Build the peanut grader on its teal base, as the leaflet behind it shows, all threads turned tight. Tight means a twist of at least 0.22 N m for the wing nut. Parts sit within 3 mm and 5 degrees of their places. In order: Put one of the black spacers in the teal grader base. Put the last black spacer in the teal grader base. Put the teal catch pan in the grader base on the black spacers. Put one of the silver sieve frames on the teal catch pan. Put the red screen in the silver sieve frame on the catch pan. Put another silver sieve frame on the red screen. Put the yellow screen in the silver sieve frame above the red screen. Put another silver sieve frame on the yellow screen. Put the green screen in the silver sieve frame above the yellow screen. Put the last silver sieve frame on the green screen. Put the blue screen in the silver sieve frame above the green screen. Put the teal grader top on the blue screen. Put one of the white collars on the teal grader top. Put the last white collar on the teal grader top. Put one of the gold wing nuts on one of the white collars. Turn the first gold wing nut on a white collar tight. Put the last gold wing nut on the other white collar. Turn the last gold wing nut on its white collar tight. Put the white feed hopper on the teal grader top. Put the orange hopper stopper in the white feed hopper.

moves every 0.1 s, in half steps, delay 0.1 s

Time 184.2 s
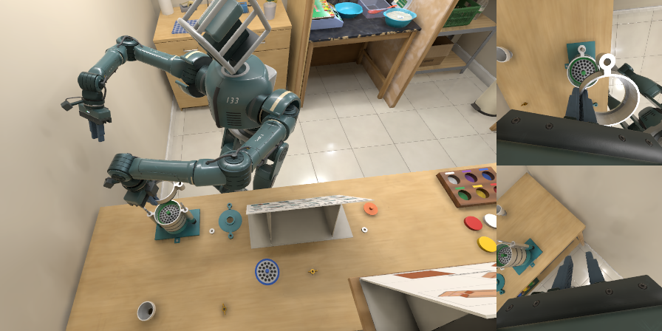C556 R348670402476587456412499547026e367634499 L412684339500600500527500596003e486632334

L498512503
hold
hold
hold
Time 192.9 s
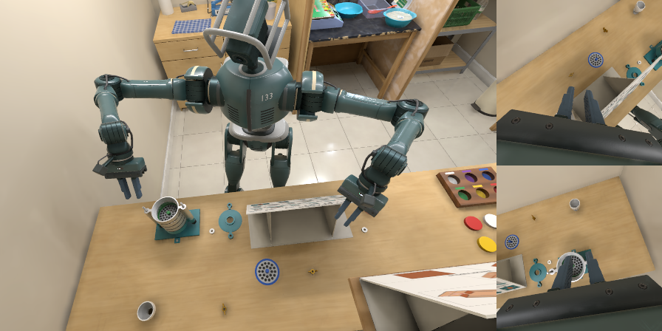C556 R401670338501587450400500496026e369634431 L561670312464587465431500572020e625643388

hold
hold
R512508492500498500508
R529520481498496501500
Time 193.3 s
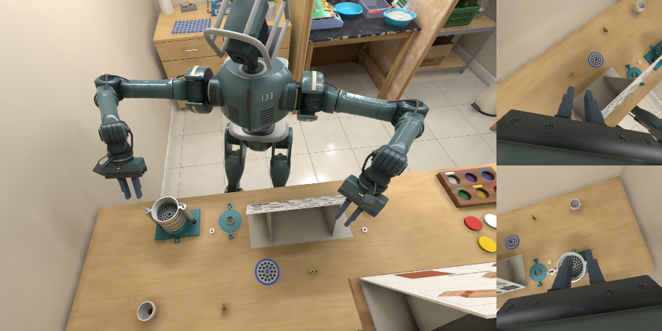C556 R401670337502586450400500496027e369634431 L561670312464587465431500572020e625643388

R553536467498492501500
R573550454497486499500
R586558448495482498500
R591560445495480498500e529492425
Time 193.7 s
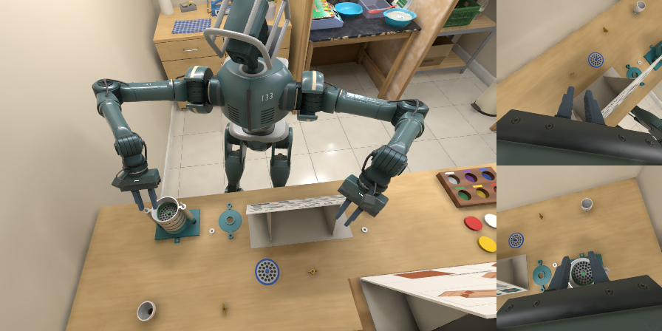C556 R414679329505586449401499488034e371633422 L561670312464587465431500572020e625643388

R594560446495476498500e534494422
R594558446493476499500
R594560446493474499500
R596562447492472497500
